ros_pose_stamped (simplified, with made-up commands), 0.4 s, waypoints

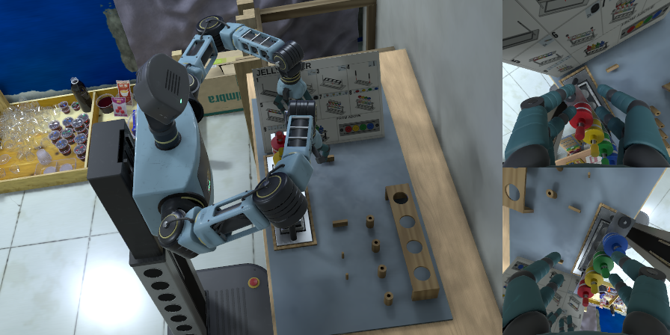R 394 38 285, 0 9 -100, -92 -39 -4, 70, tips 18 -43 131, 19 43 131, -19 43 131, -19 -43 131. L 386 283 239, 0 0 -100, 86 -51 0, 29, tips 19 23 131, 19 -23 131, -19 -22 131, -19 23 131. Base. Camera 335 -988 1601, -6 62 -79, 99 -8 -14
right_pose: {position: {x: 0.3944, y: 0.0377, z: 0.2850}, orientation: {x: -0.832, y: 0.553, z: 0.026, w: 0.039}}
right_gripper: {position: 0.0697}
right_thumb: {thumb_x: 0.0184, thumb_y: -0.0431, thumb_z: 0.1312}
right_index: {index_x: 0.0186, index_y: 0.0428, index_z: 0.1313}
right_middle: {middle_x: -0.0186, middle_y: 0.0425, middle_z: 0.1310}
right_ring: {ring_x: -0.0186, ring_y: -0.0427, ring_z: 0.1310}
left_pose: {position: {x: 0.3858, y: 0.2834, z: 0.2394}, orientation: {x: -0.868, y: -0.497, z: 0.001, w: 0.002}}
left_gripper: {position: 0.0292}
left_thumb: {thumb_x: 0.0187, thumb_y: 0.0226, thumb_z: 0.1309}
left_index: {index_x: 0.0186, index_y: -0.0228, index_z: 0.1310}
left_middle: {middle_x: -0.0186, middle_y: -0.0222, middle_z: 0.1307}
left_ring: {ring_x: -0.0186, ring_y: 0.0226, ring_z: 0.1309}
base: {forward: 0.0000, left: 0.0000, turn_left: 0.000}

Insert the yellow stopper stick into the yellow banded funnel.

right_pose: {position: {x: 0.4126, y: 0.0031, z: 0.2909}, orientation: {x: -0.863, y: 0.505, z: 0.003, w: -0.002}}
right_gripper: {position: 0.0702}
right_thumb: {thumb_x: 0.0184, thumb_y: -0.0434, thumb_z: 0.1312}
right_index: {index_x: 0.0186, index_y: 0.0435, index_z: 0.1310}
right_middle: {middle_x: -0.0186, middle_y: 0.0435, middle_z: 0.1306}
right_ring: {ring_x: -0.0186, ring_y: -0.0431, ring_z: 0.1310}
left_pose: {position: {x: 0.3858, y: 0.2835, z: 0.2394}, orientation: {x: -0.868, y: -0.497, z: 0.001, w: 0.002}}
left_gripper: {position: 0.0293}
left_thumb: {thumb_x: 0.0186, thumb_y: 0.0232, thumb_z: 0.1308}
left_index: {index_x: 0.0186, index_y: -0.0226, index_z: 0.1310}
left_middle: {middle_x: -0.0186, middle_y: -0.0224, middle_z: 0.1307}
left_ring: {ring_x: -0.0186, ring_y: 0.0225, ring_z: 0.1309}
